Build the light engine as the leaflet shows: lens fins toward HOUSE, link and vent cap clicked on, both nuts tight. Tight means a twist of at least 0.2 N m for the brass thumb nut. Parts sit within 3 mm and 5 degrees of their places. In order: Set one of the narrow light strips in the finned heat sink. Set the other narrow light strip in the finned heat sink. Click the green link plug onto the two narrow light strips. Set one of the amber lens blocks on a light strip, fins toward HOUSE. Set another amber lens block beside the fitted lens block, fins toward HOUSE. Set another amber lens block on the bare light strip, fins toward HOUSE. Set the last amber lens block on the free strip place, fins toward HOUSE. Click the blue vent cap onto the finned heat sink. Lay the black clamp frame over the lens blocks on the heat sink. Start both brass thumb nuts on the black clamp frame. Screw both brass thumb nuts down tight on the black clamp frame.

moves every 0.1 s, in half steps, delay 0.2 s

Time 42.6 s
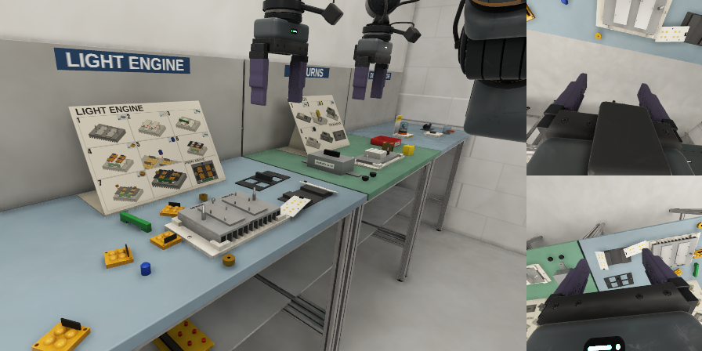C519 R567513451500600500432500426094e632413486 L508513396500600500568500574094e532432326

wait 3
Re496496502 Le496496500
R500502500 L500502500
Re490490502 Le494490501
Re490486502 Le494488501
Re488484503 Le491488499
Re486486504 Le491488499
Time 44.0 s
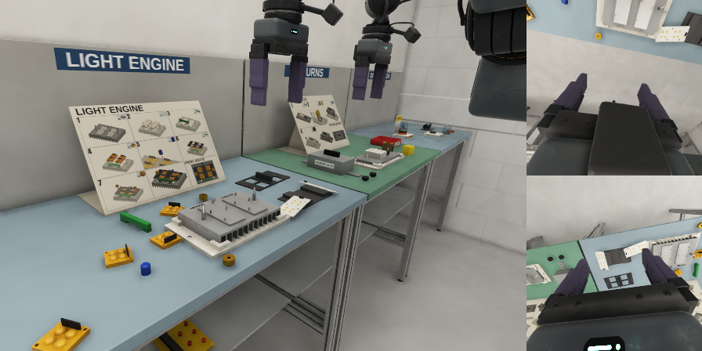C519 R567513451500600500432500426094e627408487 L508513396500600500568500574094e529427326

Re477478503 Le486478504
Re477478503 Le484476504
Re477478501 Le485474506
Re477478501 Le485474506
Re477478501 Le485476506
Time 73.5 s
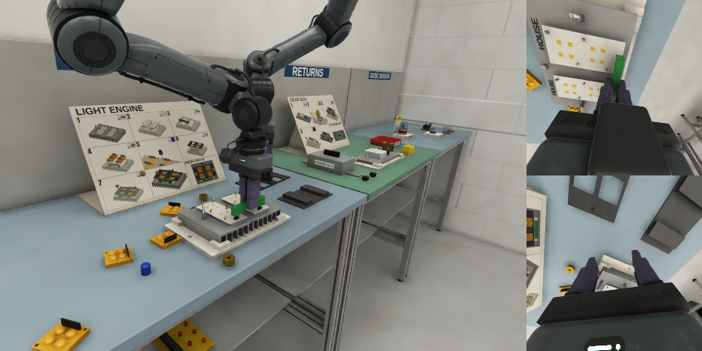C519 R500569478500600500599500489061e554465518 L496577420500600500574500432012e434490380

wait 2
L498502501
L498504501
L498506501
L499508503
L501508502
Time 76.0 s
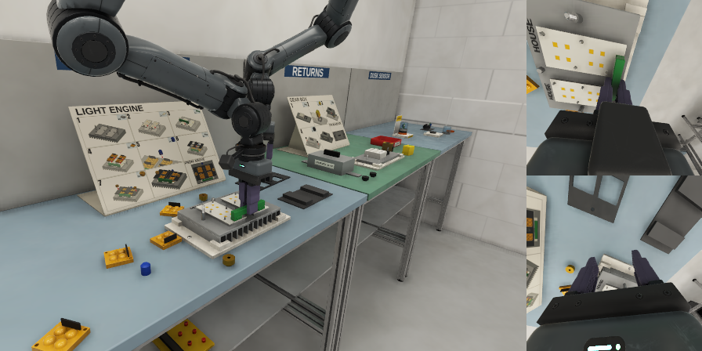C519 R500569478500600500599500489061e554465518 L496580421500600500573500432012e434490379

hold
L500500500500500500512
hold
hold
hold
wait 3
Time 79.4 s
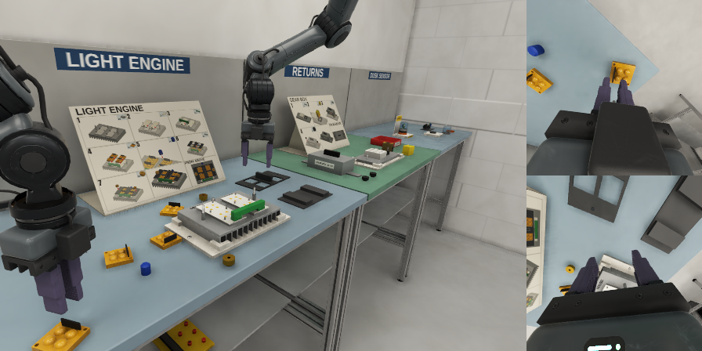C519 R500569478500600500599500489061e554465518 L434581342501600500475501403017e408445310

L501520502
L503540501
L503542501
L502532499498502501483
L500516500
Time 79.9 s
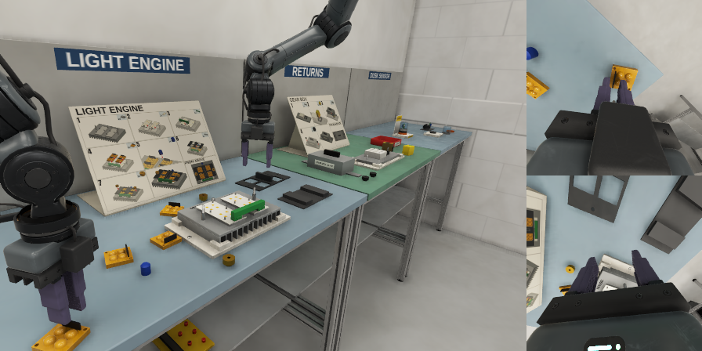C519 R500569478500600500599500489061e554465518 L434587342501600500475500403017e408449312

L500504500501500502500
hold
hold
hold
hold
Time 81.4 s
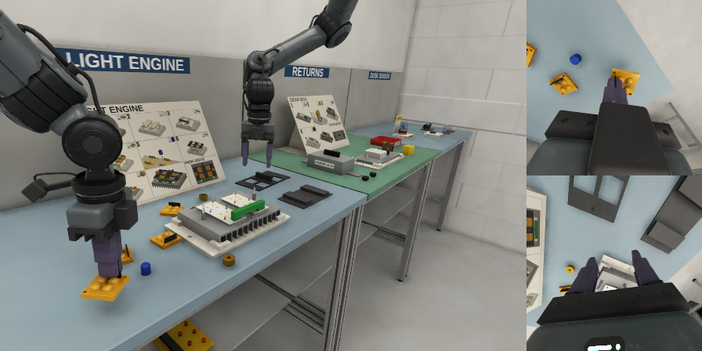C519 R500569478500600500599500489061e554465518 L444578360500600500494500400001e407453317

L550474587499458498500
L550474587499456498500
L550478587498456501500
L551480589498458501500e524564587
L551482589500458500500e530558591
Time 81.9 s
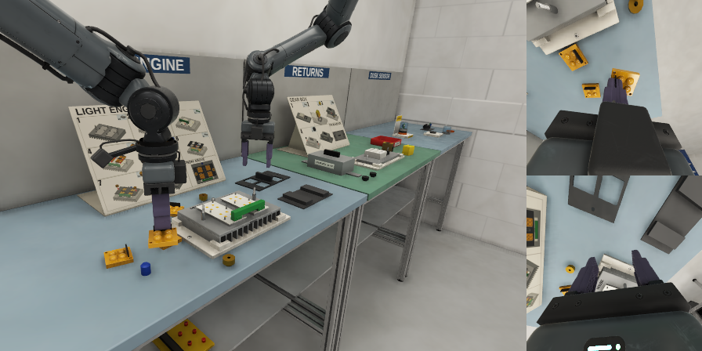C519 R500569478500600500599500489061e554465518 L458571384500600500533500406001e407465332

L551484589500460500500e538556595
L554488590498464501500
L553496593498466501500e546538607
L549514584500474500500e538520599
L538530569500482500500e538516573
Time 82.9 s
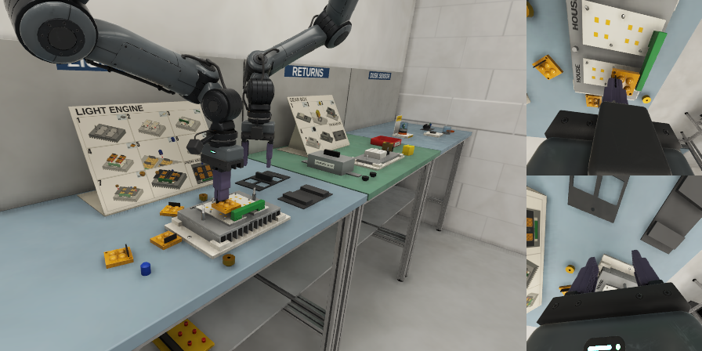C519 R500569478500600500599500489061e554465518 L479574422500600500573500432001e425486374

hold
hold
L500500500
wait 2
L498502501500498500500
hold
L498504501
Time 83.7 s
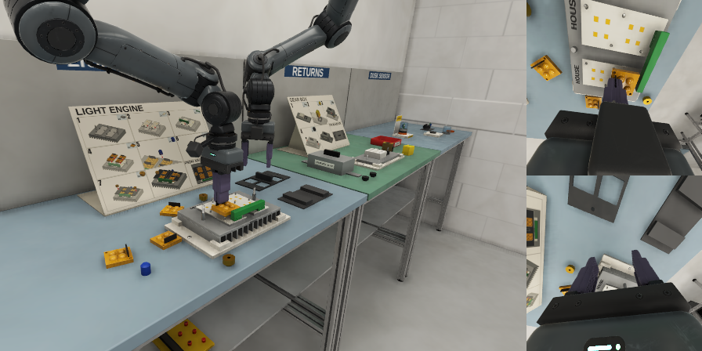C519 R500569478500600500599500489061e554465518 L479575422500600500573500432001e425486373

L500506500
L500506500
L500508500
L500508500
L500508500
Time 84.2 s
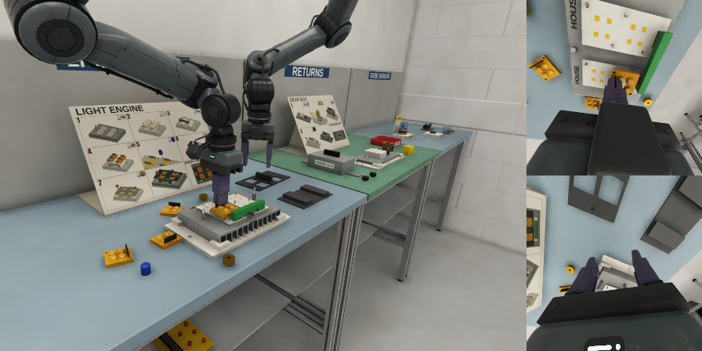C519 R500569478500600500599500489061e554465518 L479576422500600500574500433001e425486373

hold
hold
L500502500500500500513
hold
hold
hold
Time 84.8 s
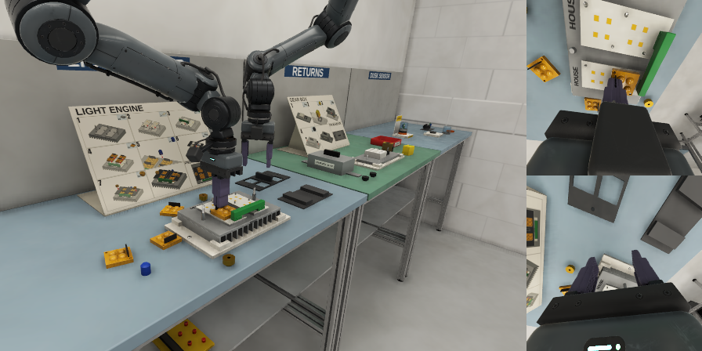C519 R500569478500600500599500489061e554465518 L479577422500600500574500433001e426486373

hold
hold
L500496500
L497480497
L487466490500500500540
L460466473500506500540
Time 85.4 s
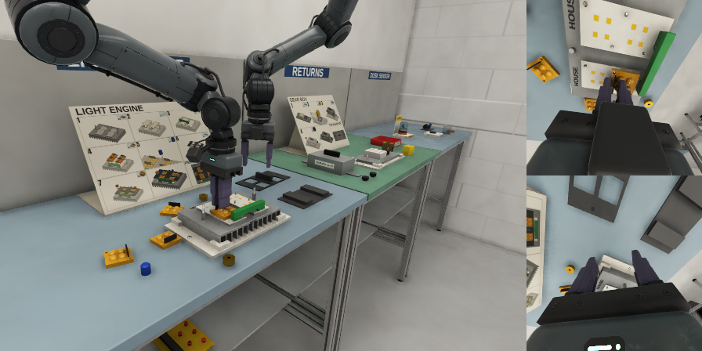C519 R500569478500600500599500489061e554465518 L479577422500600500574500433014e426486373

L433476455500510500540
L415494443500514500540
L413510439500518500531e445452428
L414520441500520500500
L414524441500520500500
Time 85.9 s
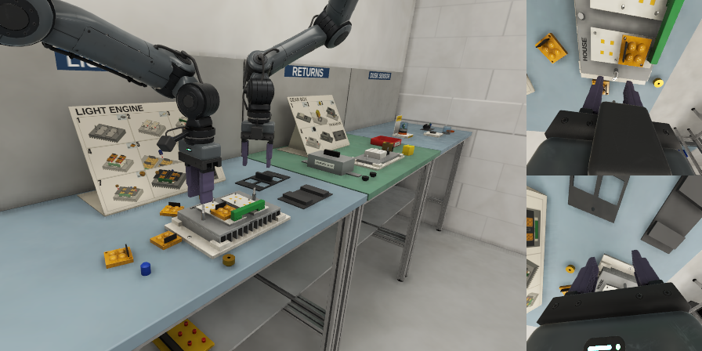C519 R500569478500600500599500489061e554465518 L466571413500600500569500428045e415480361

L416528440500520500500
L417532442500518500500
L421534447502516499500
L430532454502512499500
L454528468500506500500
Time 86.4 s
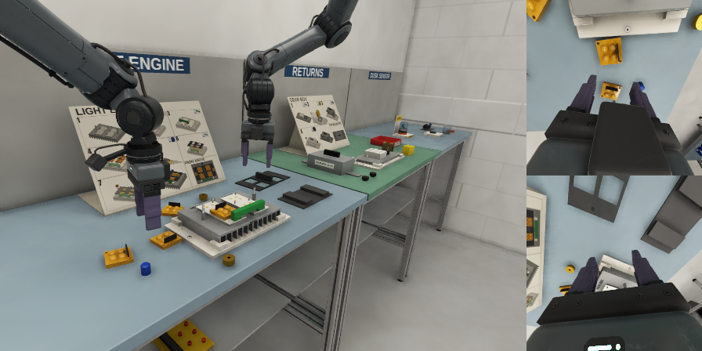C519 R500569478500600500599500489061e554465518 L442578396500600499554500416062e406467343

L478524483500502500500e497496499
L491514495
hold
hold
L502500499
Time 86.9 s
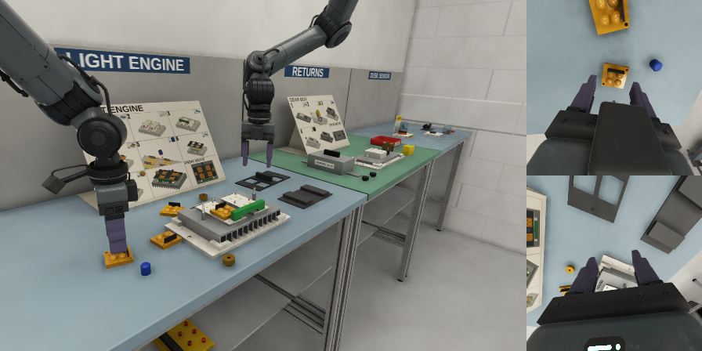C519 R500569478500600500599500489061e554465518 L430585389500600500549500413062e405464338

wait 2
L502522499
L502542499
L504542500
L502530499500500500460
L499516498500500500460
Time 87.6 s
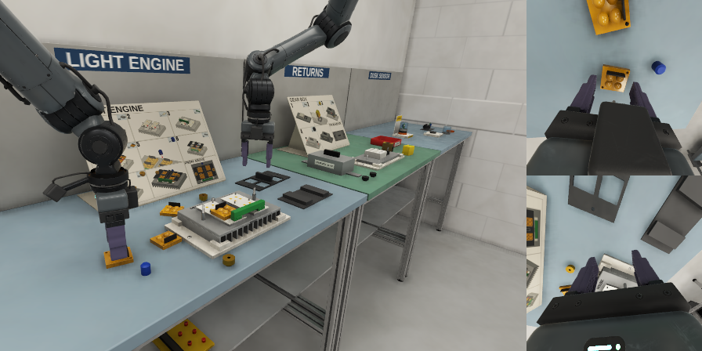C519 R500569478500600500599500489061e554465518 L431590389500600500549500413062e406467339

L500506500500500500460
hold
hold
L500498500500500500460
L501496502500500500490
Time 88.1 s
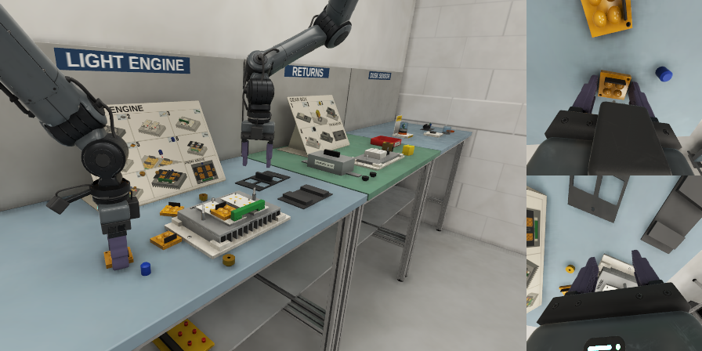C519 R500569478500600500599500489061e554465518 L431594389500600500549500413049e408469341

L505482507500496500490
L515464515500488500490
L530454529500468500500
L544454542500448500500
L553460547500436500500
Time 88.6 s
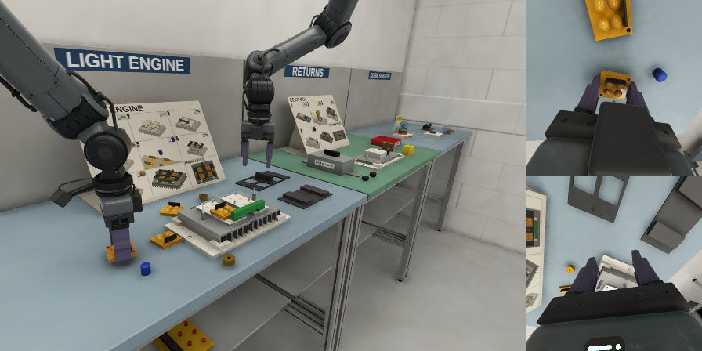C519 R500569478500600500599500489061e554465518 L433590390500600500553500415049e407468340

L553464547500430500500e517528523
L548468547500426500500e521530528
L548470547500424500500e527534528
L550472546499422498500
L549476544499422498500
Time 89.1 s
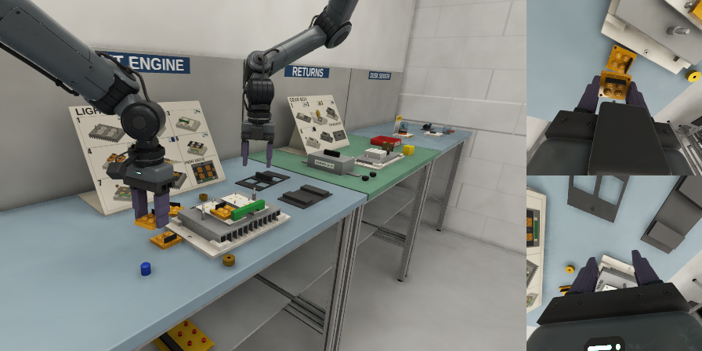C519 R500569478500600500599500489061e554465518 L446579403500600500592500461049e411474344

L550478546498422501500
L551480548498424501500
L555484553500426500500
L555490553500430500500e552536552
L556508550500442500500e550530551
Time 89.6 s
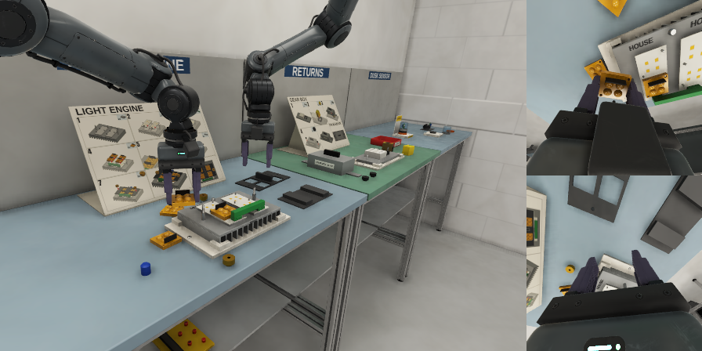C519 R500569478500600500599500489061e554465518 L460572416500600500594500534049e422485353

L548526547500456500500
L529534527500476500500
L510530509
L499518498
L497510499
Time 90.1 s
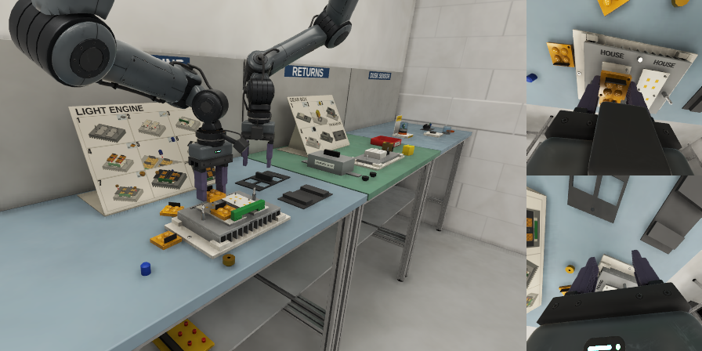C519 R500569478500600500599500489061e554465518 L473575428500600499568500574049e435493364

hold
L500502500
hold
hold
hold
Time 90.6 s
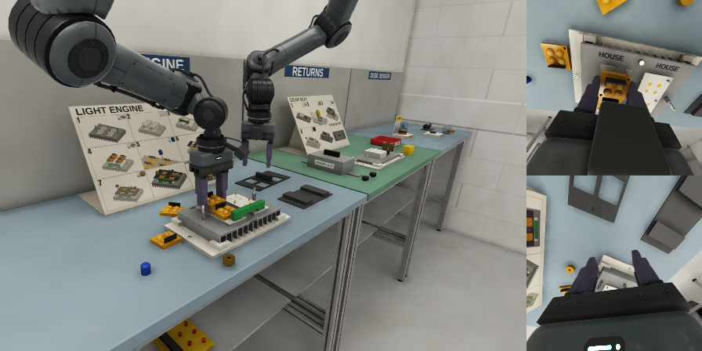C519 R500569478500600500599500489061e554465518 L473578428500600500568500574049e435493364

L498502501
L498504501
L498506501
L500506500
L500506500
L500508500
L500508500
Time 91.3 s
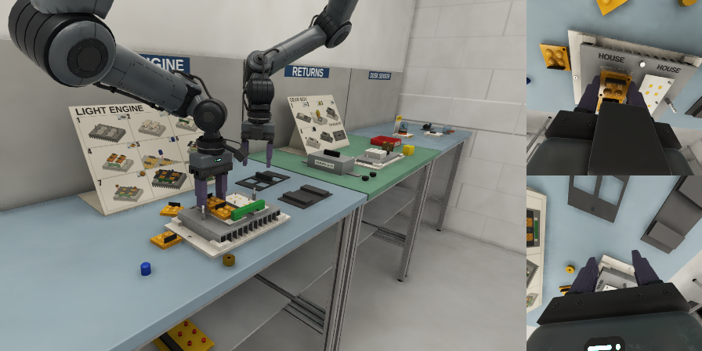C519 R500569478500600500599500489061e554465518 L473580428500600500568500574049e434493364

L500506500
L500504500
hold
hold
L500500500
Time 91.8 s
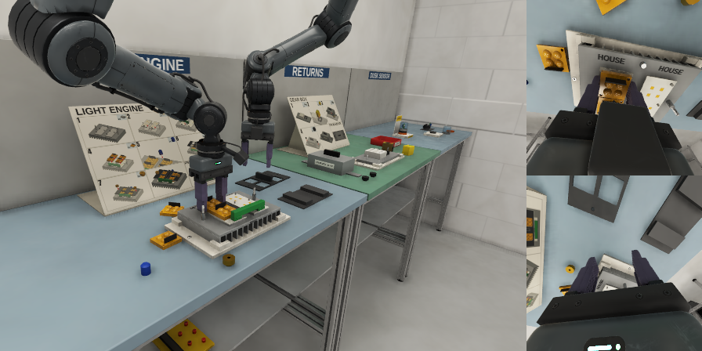C519 R500569478500600500599500489061e554465518 L473581428500600500568500574049e434493364

hold
hold
hold
L500500500500500500510
L500500500500500500508
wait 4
L500492500
L500470500
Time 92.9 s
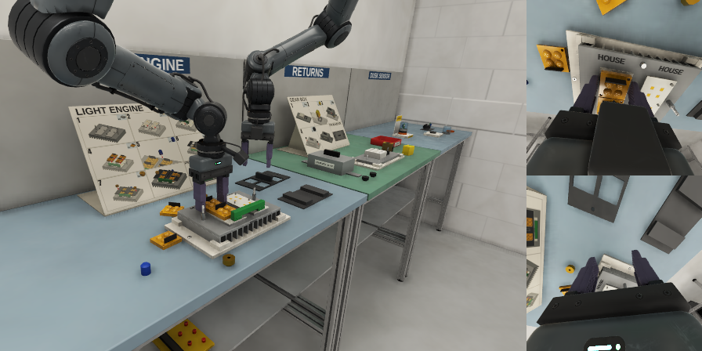C519 R500569478500600500599500489061e554465518 L473581428500600500568500574057e434493364

L495452493500488500460
L479452476500464500500
L468464461498440501500e504504453
L464484457498420501500e506502443
L469502463500414500500e531512430
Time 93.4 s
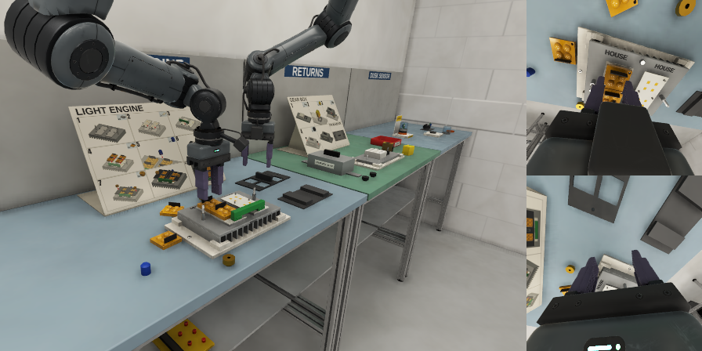C519 R500569478500600500599500489061e554465518 L470572425500600500553499585021e435494357

L472510466500418500500e575526420
L475512467500422500500e596526420
L474516463498418501500e592512424
L469518463498412501500e578502428
L466522462501414502500e559492434
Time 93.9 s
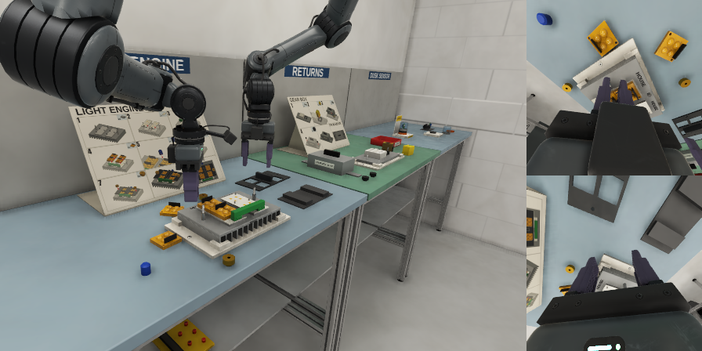C519 R500569478500600500599500489061e554465518 L462572416501600500484500599017e449498341

L466528462501424502500e543488443
L474530470501450502500e521488458
L483528481501478502500e502492475
L490516491e499496487
L497506497e504498494
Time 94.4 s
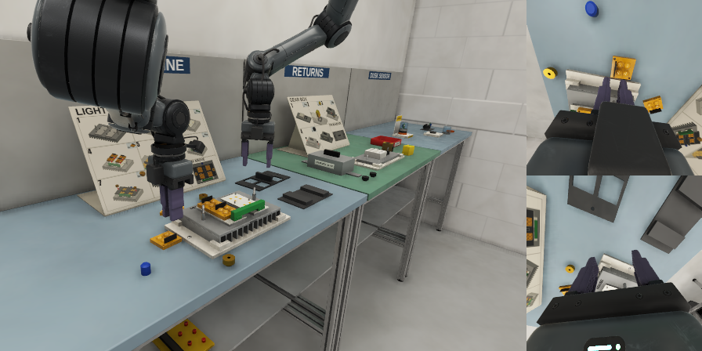C519 R500569478500600500599500489061e554465518 L454579405501600499423501564017e465497325

Le505498496
hold
hold
hold
L500520500
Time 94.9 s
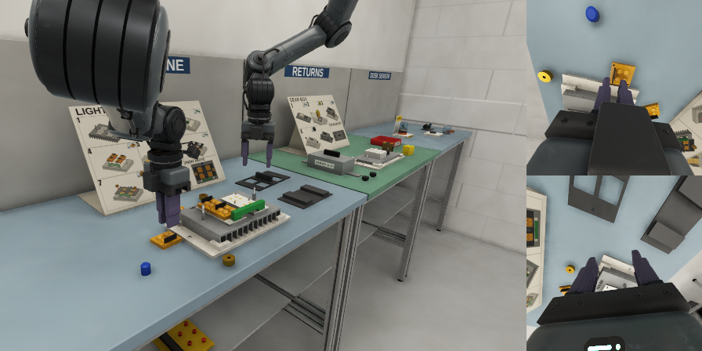C519 R500569478500600500599500489061e554465518 L453581404500600500422500562017e466496324

L500540500e491502504
L500542500e502502504
L504532500502500499483e508502503
L502516499
hold
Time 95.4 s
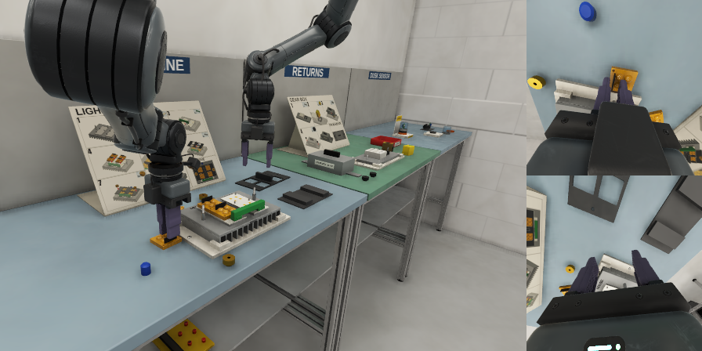C519 R500569478500600500599500489061e554465518 L453589404500600500422500562017e465497325

hold
hold
hold
hold
hold
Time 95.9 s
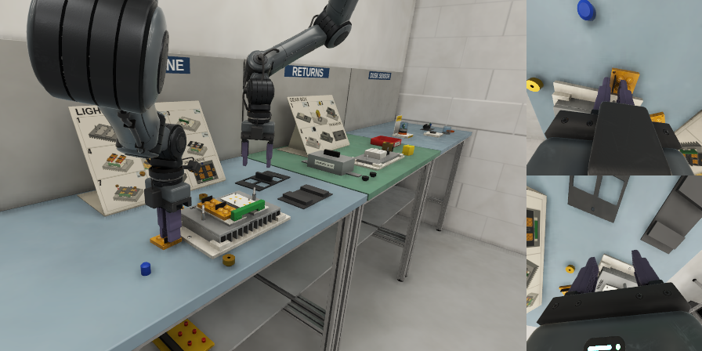C519 R500569478500600500599500489061e554465518 L453590404500600500422500562014e465497325

L500496500
L500476500e528500495
L501450502e554500490
L509424507500508500500e564498492
L516410513498520501500e561500500
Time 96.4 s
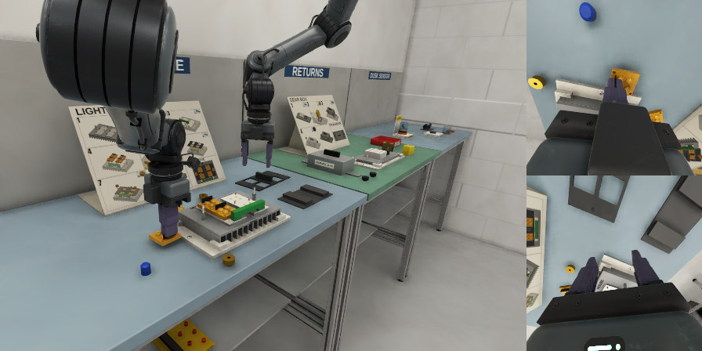C519 R500569478500600500599500489061e554465518 L453586404500600500422500562001e468497324

L525424522498546501500e536504513
L534448529500574500500e512508523
L536466533500586500500e502512530
L537478532500590500500
L537482532500592500500
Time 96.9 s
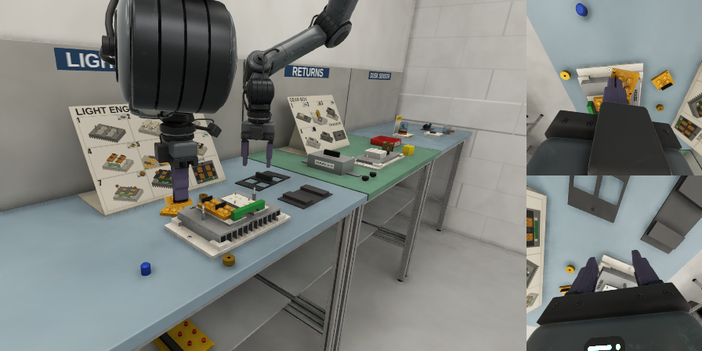C519 R500569478500600500599500489061e554465518 L460567410500600500455500590001e480497326

L537486530500592500500
L535490531500592500500
L536494528497592499500
L534496529498592501500
L537496530500592500500
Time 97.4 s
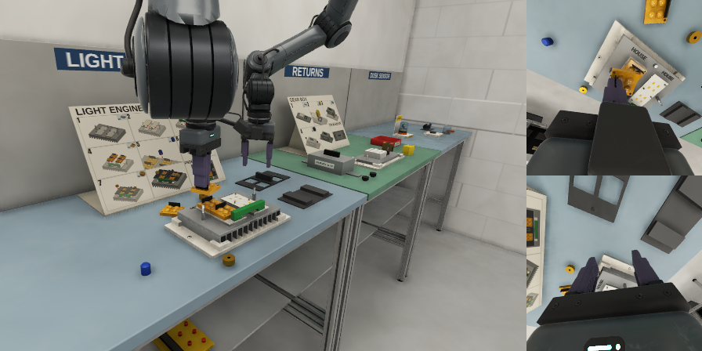C519 R500569478500600500599500489061e554465518 L470563418500600500542500591001e480500335

L534498529500592500500e505506533
L537502530499592498500e498504527
L536504528499592498500e490504528
L537506532500590500500e483504531
L537510532500590500500e479506537
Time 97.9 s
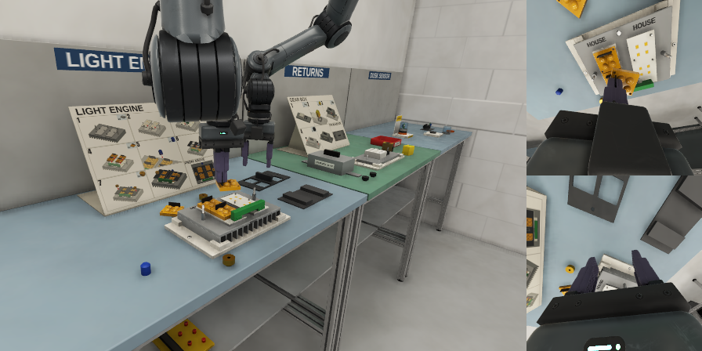C519 R500569478500600500599500489061e554465518 L480563426500600500597500523001e481502345

L540516533500588500500e471504543
L540526533500582500500e452502546
L537534530500574500500e440498552
L522536517499544498500
L508534508501516497500
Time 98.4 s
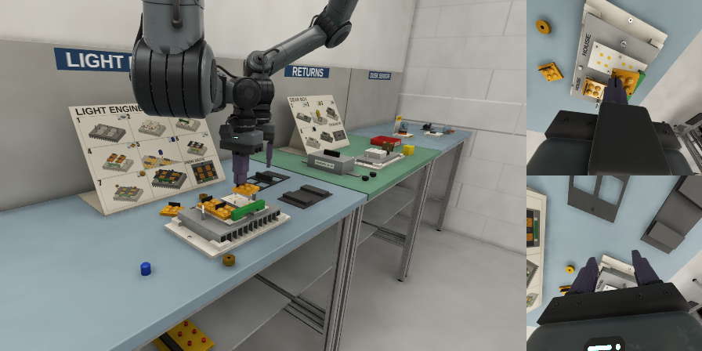C519 R500569478500600500599500489061e554465518 L491568435499600500582500443001e472503356

L503524501
L500510500
L502504499
hold
L498502501500500500500
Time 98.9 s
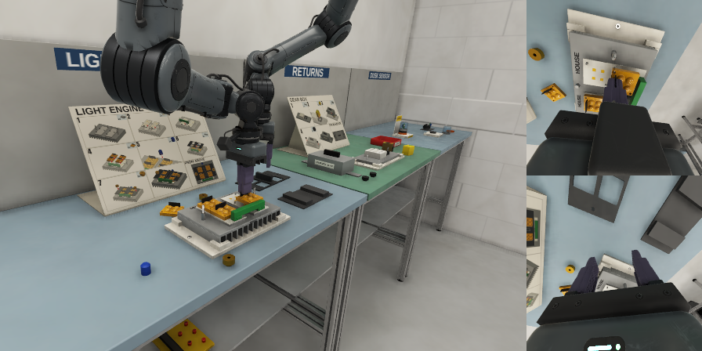C519 R500569478500600500599500489061e554465518 L493574437500600500574500432001e461502363

hold
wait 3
L498500501
L498504501498500501500
L500506500
L500506500
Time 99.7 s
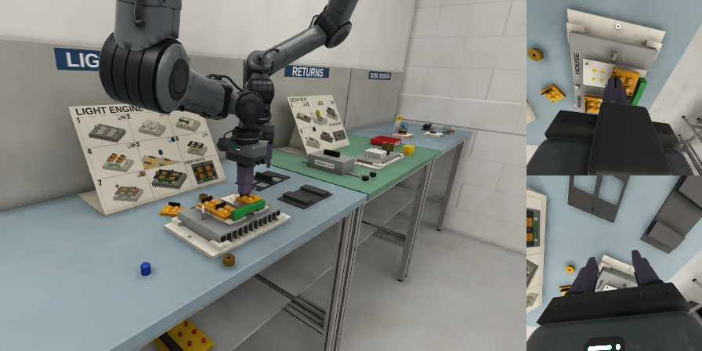C519 R500569478500600500599500489061e554465518 L493575437500600500574500432001e461502363

L499508498
L500508500
L500508500
hold
L500502500
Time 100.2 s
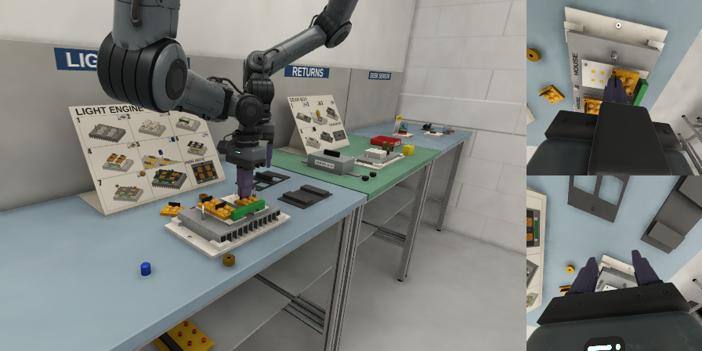C519 R500569478500600500599500489061e554465518 L493577437500600499574500432001e460502364

hold
hold
L500500500
hold
hold
hold
L500500500500500500513
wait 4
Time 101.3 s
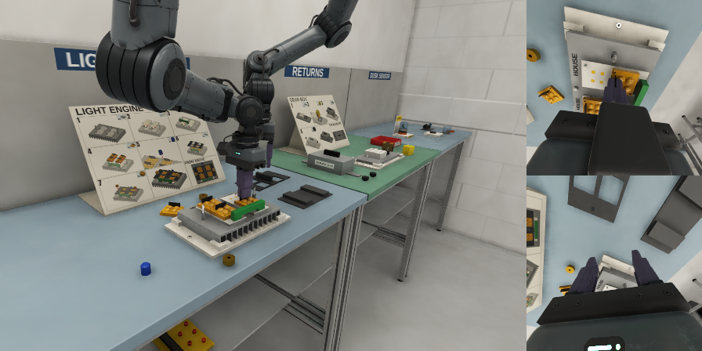C519 R500569478500600500599500489061e554465518 L492577437500600499574500432001e459501364

hold
R494502496 L498494496
R477506486 L490482487500498500500
R456510473 L476474469500492500522
R433516459 L455476441500482500500
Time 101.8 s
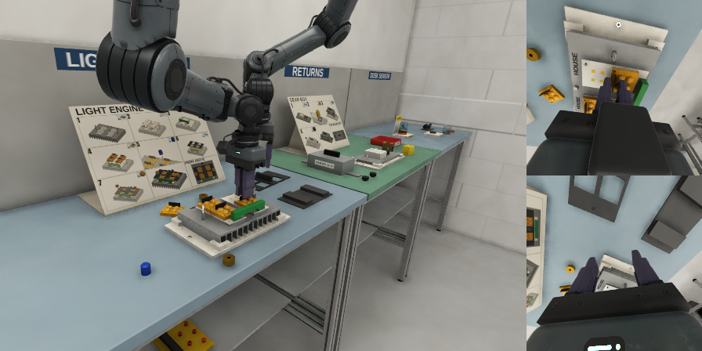C519 R499569477500600500599500489061e554465518 L492576437500600499574500432014e460502364

R416520451 L438482422500474500500
R407522446 L433490415500470500500
R407522446 L433494415500464500500
R406522447 L436498416500462500500
R405522445 L436502416498462501500
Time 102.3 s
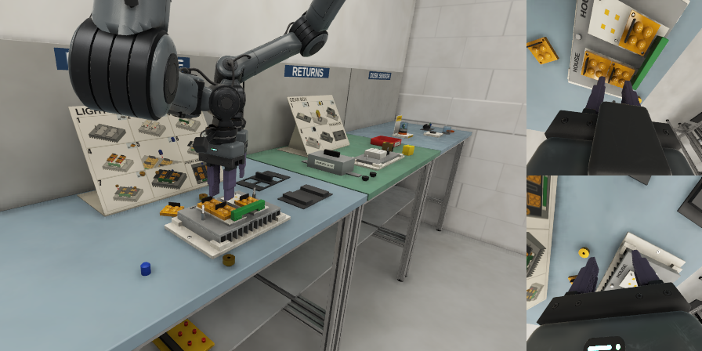C519 R478574465500600500599499489061e535473508 L478571418501600500587500450036e463501343

R406522447 L434506417498460501500e460462417
R408522448 L436512416500460500500e449452417
R412522451 L433516415501464502500
R431522460 L438524420500468500500
R457520475 L443536428500474500500
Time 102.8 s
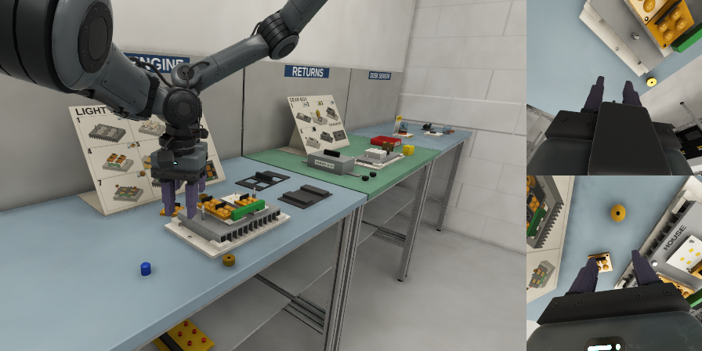C519 R452581450501600499599499489061e511477487 L460573395500600500599500486036e455492319

R478516490 L456544443500480500500
R493510499 L477542466
L491534489
L498518501
hold
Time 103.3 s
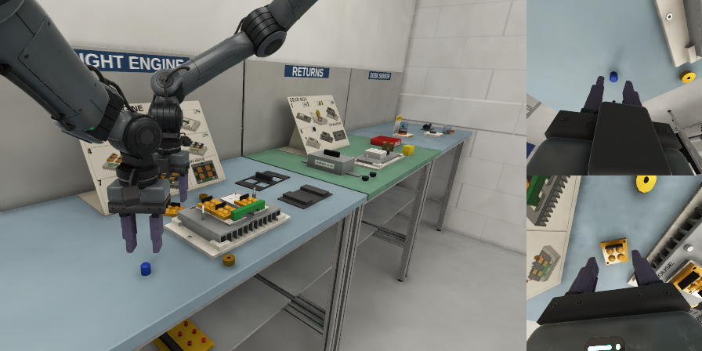C519 R443585445500600500599500489061e501476472 L448583379500600499600500504036e447481306

hold
hold
R500522500
R502542499
R503542497
R501530497501500502460
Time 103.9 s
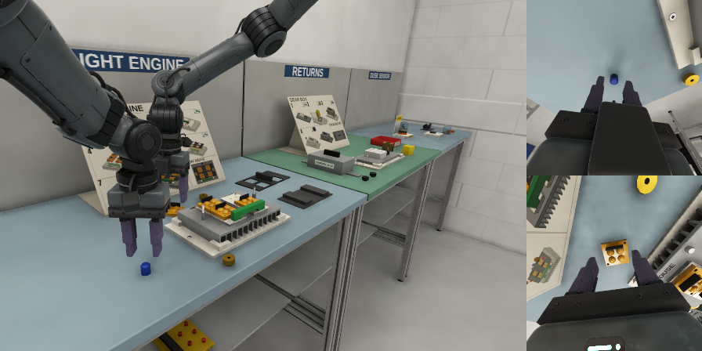C519 R443587445500600500599500489061e500477471 L448584380500600500600500504036e447482307

R500516500501500502460
R501504502500500500460
R500500500500500500460
R499500498500500500490
R500500500500500500490
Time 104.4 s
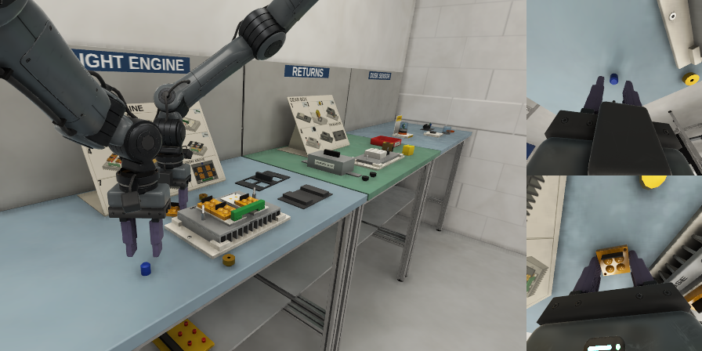C519 R444594445500600500599500489050e500478465 L448584379500600499600500504036e447482307

R500496500500500500490
R506482499500498500500
R517464499500494500500
R538452501502480499500
R558446499500464500500e532486586
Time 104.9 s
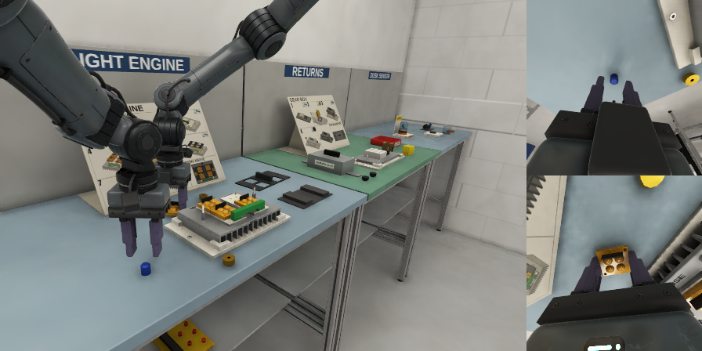C519 R445591444500600500600500490049e502478471 L448584379500600499600500504036e447482307

R571446498500452500500
R575452498499444498500
R575458496499442498500
R576462496499442498500
R581468496499444498500
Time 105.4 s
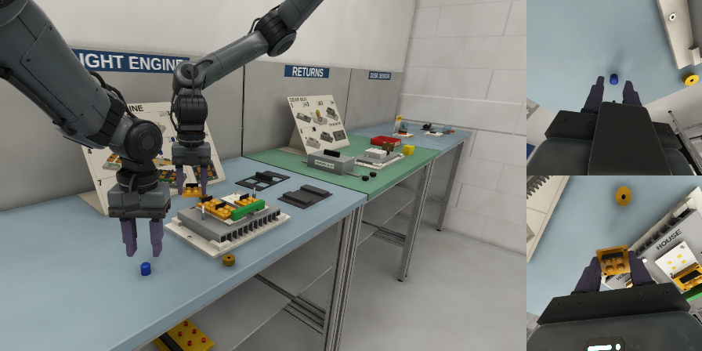C519 R460578444499600500597501525049e509475489 L448584380500600500600500504036e447482307

R584478497499448498500
R579502497502458499500
R564526497502472499500
R538534497499486498500
R511528500
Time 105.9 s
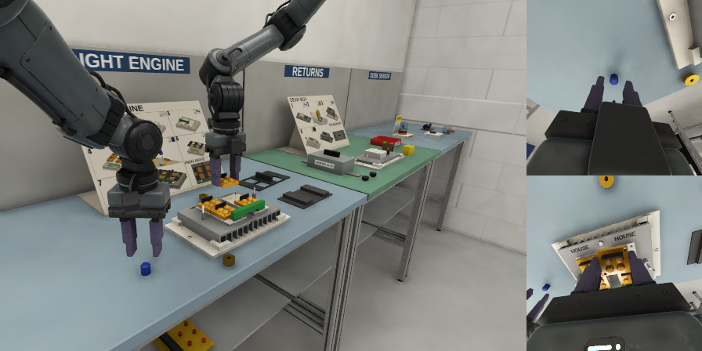C519 R482572443499600500572500569049e518470501 L448584380500600500600500504036e447482307

R500518500
R499510498
R500506500
hold
hold
